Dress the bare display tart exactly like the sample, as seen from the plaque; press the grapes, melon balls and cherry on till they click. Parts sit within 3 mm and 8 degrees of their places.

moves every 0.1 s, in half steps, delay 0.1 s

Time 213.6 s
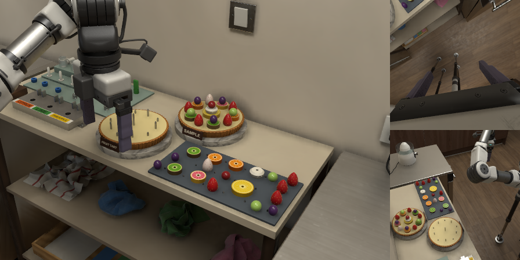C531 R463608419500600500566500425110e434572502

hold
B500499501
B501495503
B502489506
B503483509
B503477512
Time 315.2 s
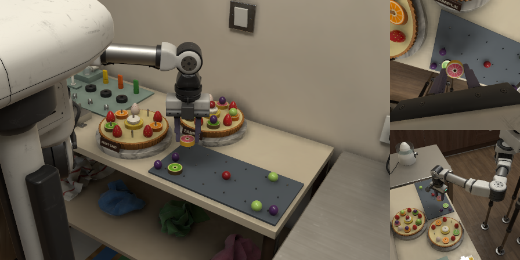C531 R498660505500600500600500501040e409598491

R442486601502486501500
R442490601502486501500
R442494601500484500500
R443498599500484500500
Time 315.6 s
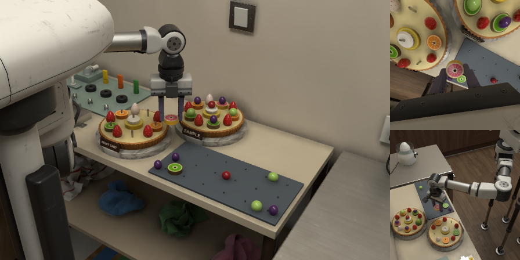C531 R486656525500600500599500512040e403597489

R443502599502484501500
R445504601502486501500
R447508594502486501500
R459514574502488501500
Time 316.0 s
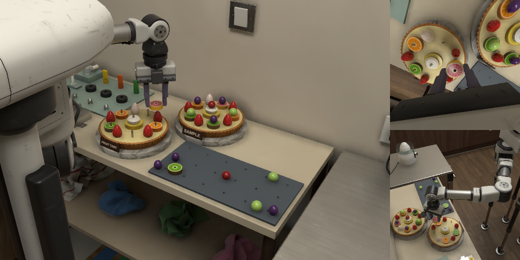C531 R473656546500600499597500523040e404598489

R472518551502490501500
R487518525
R497514508
R500508500
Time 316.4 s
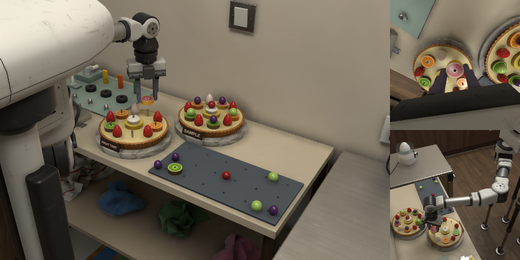C531 R467659557500600500595500530040e406600490

hold
hold
hold
R503500499
hold
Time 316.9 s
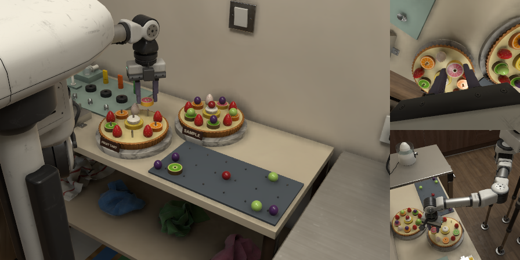C531 R467660557500600500595500530040e406601490

hold
hold
R501512498
R504524498
R504532498
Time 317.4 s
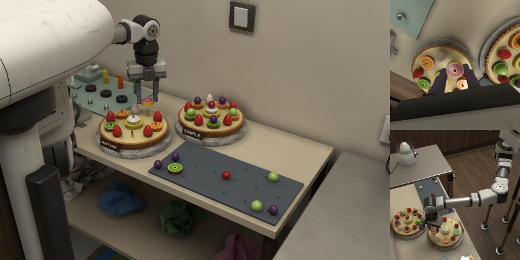C531 R467660557500600500595500530040e406601490

R503530499
R500534500
R501536498
R501532498
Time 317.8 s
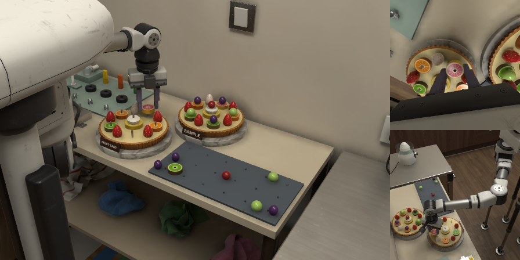C531 R467667557499600500595501530040e407604491

R503518499
hold
hold
R500500500
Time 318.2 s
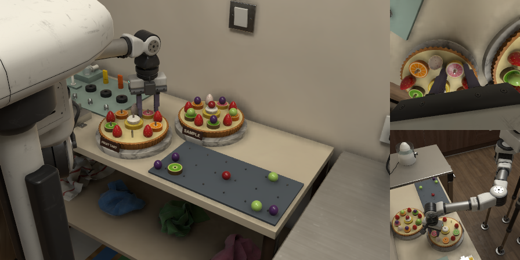C531 R467671557500600500595500530040e407606491

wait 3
R500500500500500500510
R500500500500500500508
hold
hold
